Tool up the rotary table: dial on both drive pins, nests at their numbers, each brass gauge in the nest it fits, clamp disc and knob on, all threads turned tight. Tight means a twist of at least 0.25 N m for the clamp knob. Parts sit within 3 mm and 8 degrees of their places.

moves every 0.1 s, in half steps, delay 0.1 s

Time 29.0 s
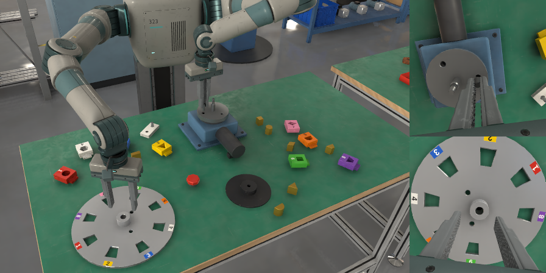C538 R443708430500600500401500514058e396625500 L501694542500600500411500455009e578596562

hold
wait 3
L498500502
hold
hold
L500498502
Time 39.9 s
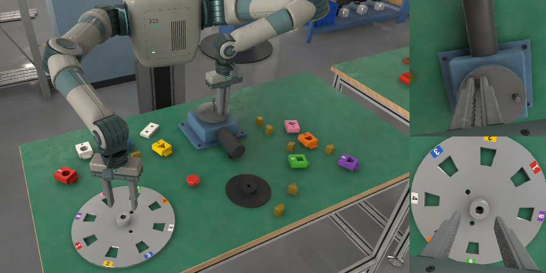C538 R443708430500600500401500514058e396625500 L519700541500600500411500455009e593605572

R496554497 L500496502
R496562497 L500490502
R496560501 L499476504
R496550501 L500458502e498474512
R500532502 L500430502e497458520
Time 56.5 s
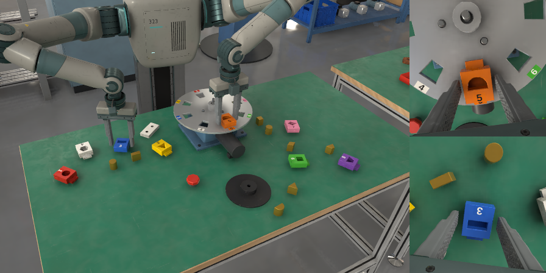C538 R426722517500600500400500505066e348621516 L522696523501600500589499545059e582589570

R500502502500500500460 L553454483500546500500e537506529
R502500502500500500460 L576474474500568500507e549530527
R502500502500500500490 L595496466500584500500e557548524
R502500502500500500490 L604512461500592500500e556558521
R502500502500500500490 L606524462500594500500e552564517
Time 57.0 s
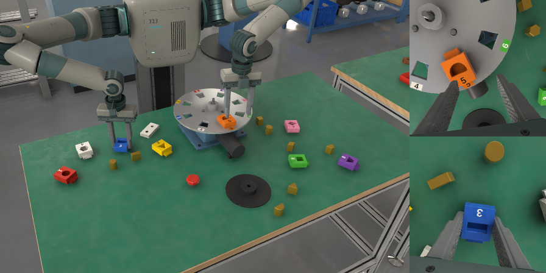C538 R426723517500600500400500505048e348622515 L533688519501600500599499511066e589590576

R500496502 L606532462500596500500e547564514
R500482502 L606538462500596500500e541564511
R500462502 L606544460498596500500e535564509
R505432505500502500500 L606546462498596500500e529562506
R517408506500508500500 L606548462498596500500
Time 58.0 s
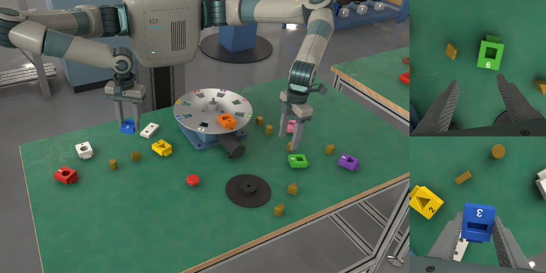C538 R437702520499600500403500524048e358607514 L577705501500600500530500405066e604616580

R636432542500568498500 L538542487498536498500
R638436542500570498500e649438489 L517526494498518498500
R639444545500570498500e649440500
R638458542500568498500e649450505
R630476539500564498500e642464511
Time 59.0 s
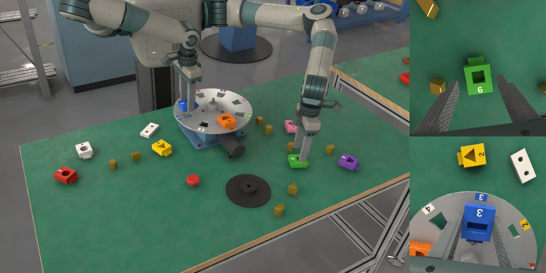C538 R487690534499600500454500589048e413588511 L587714498500600500503500400066e604622579

R498518502
hold
hold
hold
hold
hold
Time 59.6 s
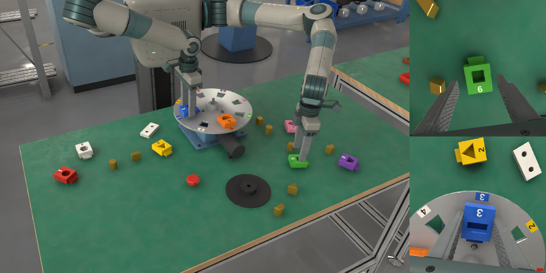C538 R487695534500600500455500589048e415591510 L586714498500600500503500400066e604622579

hold
R494498501 L494496501
hold
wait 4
R497502504
R497504504
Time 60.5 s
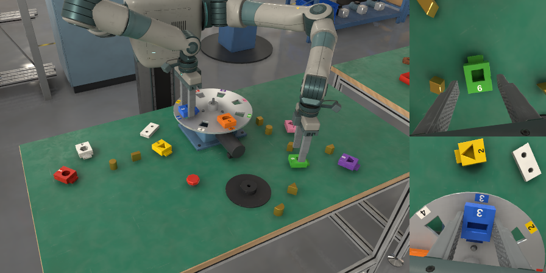C538 R487695534500600500455500589048e414591510 L586714498500600500503500400066e604622579

R497508504
R497510504
R497510504
R498510502
R498510502
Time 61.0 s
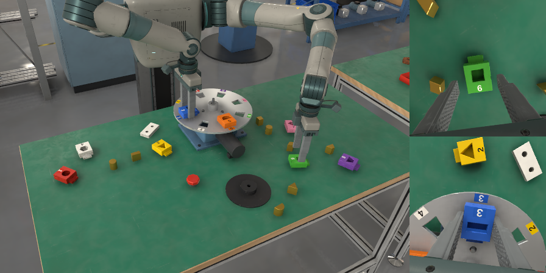C538 R487697535500600500455500589048e415592510 L586714498500600500503500400066e604622579

R498510502
R498508502
hold
hold
R498502502498500502511 L498510500
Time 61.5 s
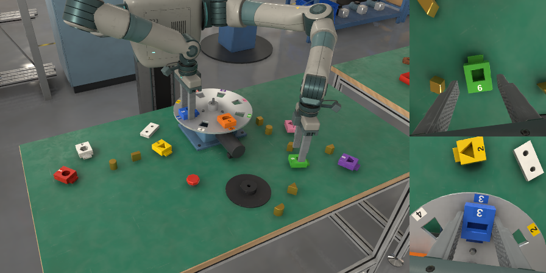C538 R487698535500600500455500589048e415593509 L586714498500600500503500400066e604622579

R498498502 L500522500
L500534500
R498492500 L500538500
R496478501 L498536502
R494460501500498500500 L498534500
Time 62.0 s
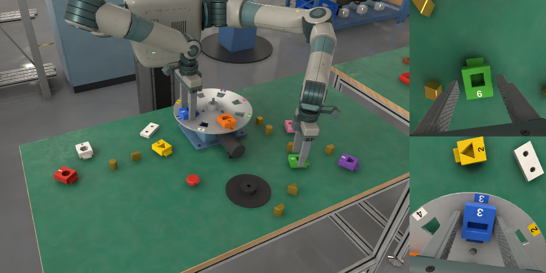C538 R487698535499600499455500589059e416593510 L586720498500600500503500400066e604625578

R480442497500492500500e464472509 L498520500
R459438491500482500500e439476506 L498510502500500500460
R420458479500462500500e401492499 L498502502500500500460
R385488473502446500507e370520491 L496498501500500500460
R359514465502434500500e346538492 L496498501500500498490
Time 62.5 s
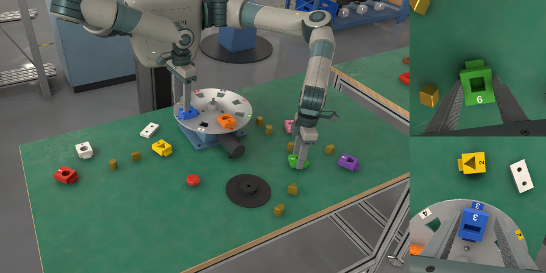C538 R479688533500600499443500582059e406588511 L586724498500600500503500400048e603628577

R348528462500428500500e335552498 L496498501500500498490
R344534461500424500500e329560510 L498498502500500500490
R344538461500424500500e325566523 L500494502
R344540461500424502500e330570536 L500480502
R344540461500424502500e332568552 L498458502
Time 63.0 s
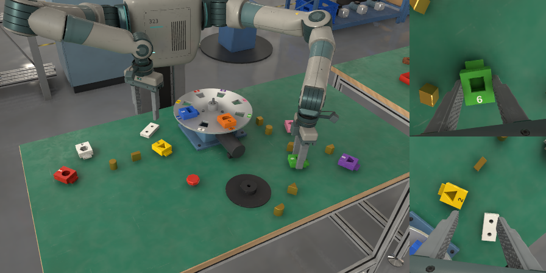C538 R448694524501600500409501542066e371598512 L586723498500600500503500400048e603628577

R344540461500424502500e338570565 L496430503500496500500
R341540463500424502500e344570580 L489412509500486500500
R343540463498424502500e355572590 L475408521500462500500e500444514
R346542461498424502500e368570598 L459416535500436500500e502442518
R358544463498430502500e389570592 L447432548502416500500e501444522
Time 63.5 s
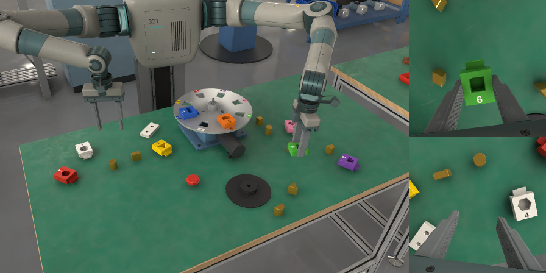C538 R415703515501600500401501488066e336613527 L584709499500600499516500401048e604620579

R373546467500438502500e410574583 L441446553502406500500
R406544476500454502500e444562557 L439458552502402500500
R438540484499470504500 L439460552502400500500
R469528492 L439462552502400500500
R486512496498494502500 L440460555500400500500
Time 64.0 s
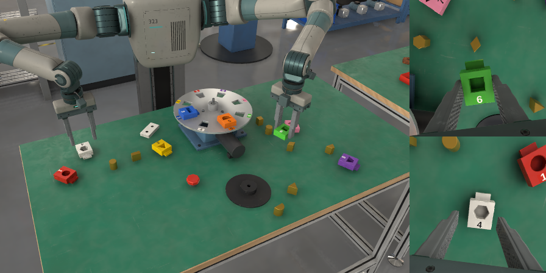C538 R393713510501600501412501453066e317627543 L571698509501600500575499434048e605609585

L438460554500400500500e492452515
R500498502 L438460554500400502500e488450513
L436462554502400502500e485450510
L439464552502400500500e483452508
L438468554502400500500e489472505
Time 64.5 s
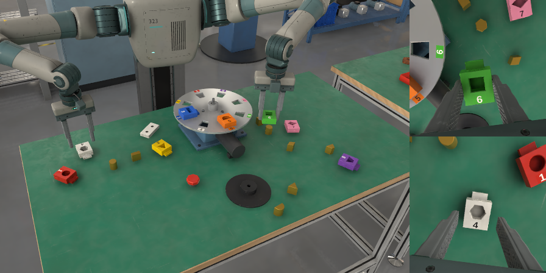C538 R392714510501600500413500452066e316628544 L558690520500600500600500501048e603599588

L439472552500400500500e492478503
L438476554500398500500
L439480552500398500500
L439486552500400500500
L441496553502404500500
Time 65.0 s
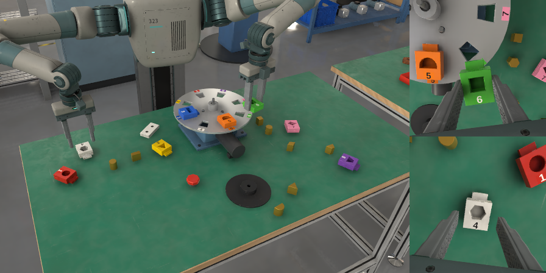C538 R392714509501600500412500452066e316628544 L545685531501600500574500568048e601592590

L450518546502418502500e484494484
L461540535502436502500e495518477
L477552521500462502500e501532474
L491552511500482500500
L497536506
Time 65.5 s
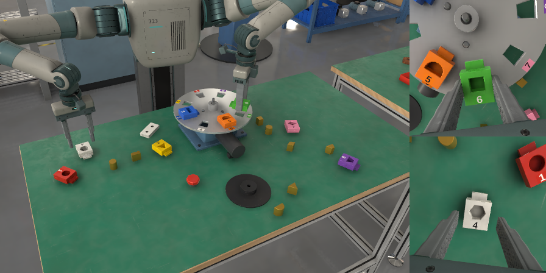C538 R392714509501600500412500452066e316628544 L536691538500600500533500594048e598590587

L499518504500498500500
hold
hold
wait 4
R504498503 L504500503
L506500503
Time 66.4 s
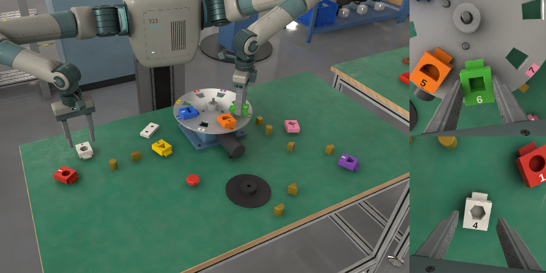C538 R392714509501600500412500452066e316628544 L536695538500600500532500595048e598593585

hold
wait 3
L500498502
L498502502498500500500
L496506501
L498508502
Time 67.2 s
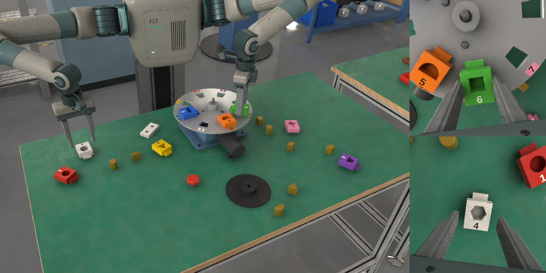C538 R393714509501600500412500452066e317628544 L536695538500600500532500595048e598593585

L500510502
L502510502
L502512502
L500512502
L500510502
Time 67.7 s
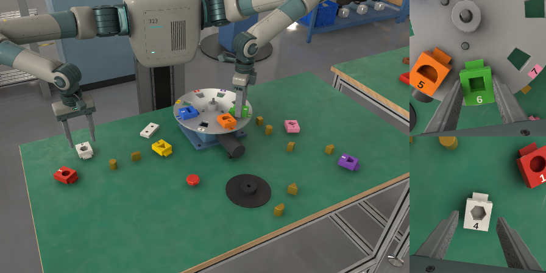C538 R393714509501600500412500452066e317628544 L536698538500600500532500595048e598594584

hold
R502498502
hold
hold
R502508502 L499502504500498502512
R502520502500500502500 L499498504
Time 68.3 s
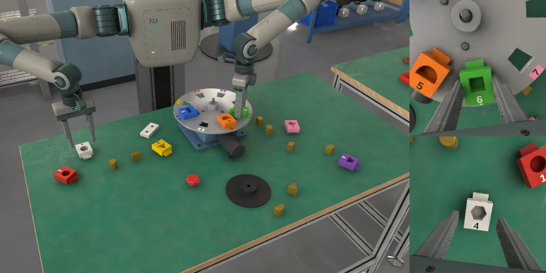C538 R393714510501600500412500452066e317628544 L536698538500600500532500595048e598595584

R500532502 L499498504502500502500
R499538504 L500492502
R499538504 L502478502
R501536504 L502460502500502500500
L508444503500516500500
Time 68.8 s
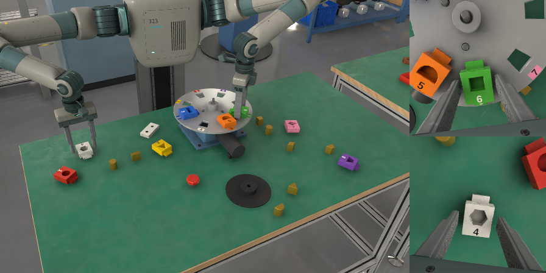C538 R393721510500600500412500452066e318630542 L535697538499600500532500595060e598595584

R502510502500500500460 L515436506500534500500
R502502502500500500460 L527450510500560500500e520494535
R500498502500500500460 L537468513500580500507e528510536
R500498502500500500490 L543488514500594500500e532524532
R500498502500500500490 L547500512500598500500e534532531
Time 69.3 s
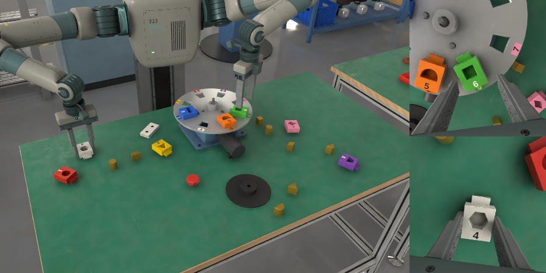C538 R393723510500600500413500452048e318631541 L540687539500600500563500577067e601592591

R502498502500500500490 L547506512500600500500e534536531
R502494502 L547508512500602500500e532536530
R502480502 L545506512500602500500e530534530
R502460502 L545506512500602500500e530532532
R506432503500504500500 L545508512500600500500e528530532
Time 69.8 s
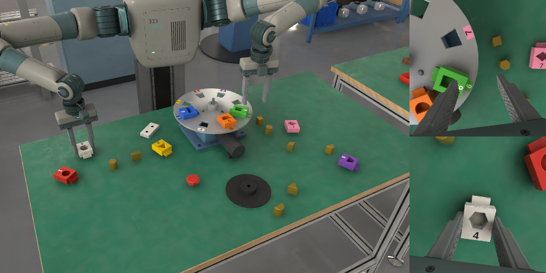C538 R393722510500600500413500452048e318631541 L550688541500600501599500515067e608599598

R514414504500514500500 L547510512500600500500e526532532
R538414505500538500500 L547512514500600500500e524532531
R561426508500562500500 L545514512500602500500e524536529
R581446511500582502500 L545518512500602500500e524534531
R591460512500594500500 L547520512500602500500e522534531
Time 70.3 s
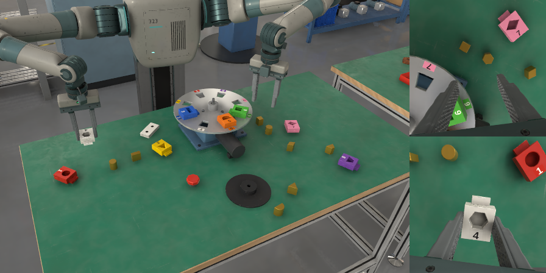C538 R400706510500600500403500474048e320625540 L559691544500600501583500445067e614606605

R595470513500598500500e580452430 L545522512500602500500e520530531
R597472513500600498500e584454432 L545524512500600500500e518530531
R597474513500600498500e587456435 L545524512500600500500e516528530
R597474513500602498500e591458439 L545526512500602500500e516530530
R597474513500602498500e592460444 L545526512500602500500e514528530
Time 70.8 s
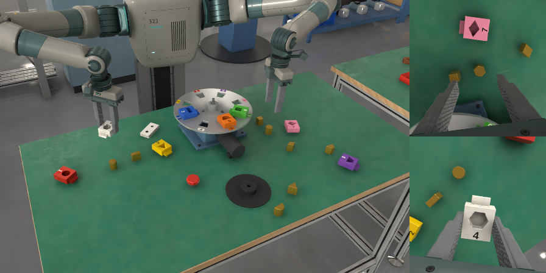C538 R420700512499600500410500544048e336615526 L569696546500600500524500403067e618612612

R595474513500602500500e596460448 L543524512500602500500e514528530
R595474513500602500500e597460454 L545524512498600500500e512526530
R595474513500600500500e600458459 L543524512500600500500e510524528
R595474513498600498500e599458465 L545526512500602500500e508524529
R597474513498600498500e601458471 L543524512500602500500e509522525
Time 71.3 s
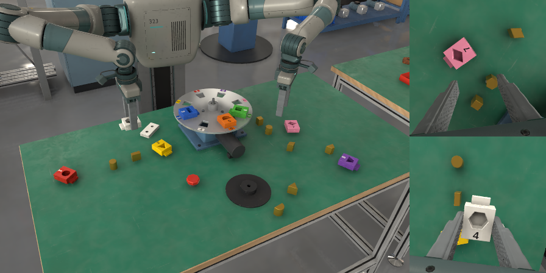C538 R440695515499600501463499593048e357606515 L578701548500600500453500412067e621618619

R595474511498602498500e602460477 L543526514500602500500e509522525
R595474511500602498500e603460481 L543526512498600500500e507520525
R595474513500602500500e605462486 L543530512498598500500
R595474513500600500500e604460492 L539534511498592500500
R595476513498600500500e605458498 L529538510500572498500
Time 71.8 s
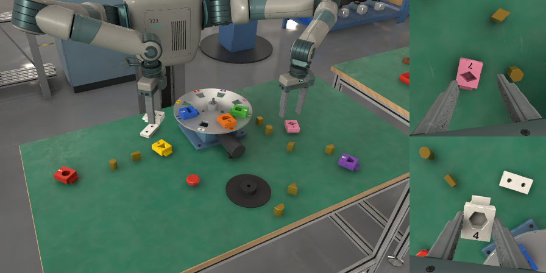C538 R461690517500600501535500594048e378596510 L588708550499600500406499466067e623623626

R593476510498600500500e602458503 L519536507500550498500
R593480512498600498500e604462510 L508524503
R593480510498600498500e603464514 L502512502500512500500
R593482512498602498500e605466518
R593484512500602500500e604468522
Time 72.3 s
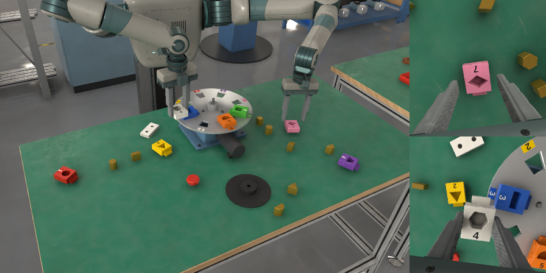C538 R481686519500600500589500546048e400587511 L591714551500600500400500495067e624626627

R593490512500600500500
R591498512498596500500
R575520510498582498500
R558540508498562498500
R532552504500538498500
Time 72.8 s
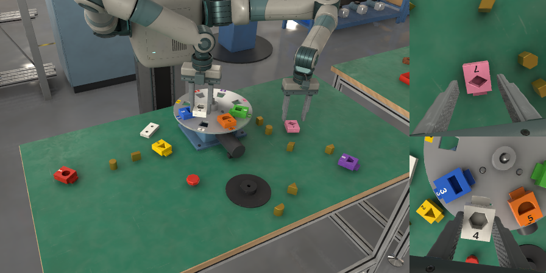C538 R500686521499600500598501480048e422582517 L591714551500600500400500495067e624626627

R514552502
R502536500
hold
hold
hold
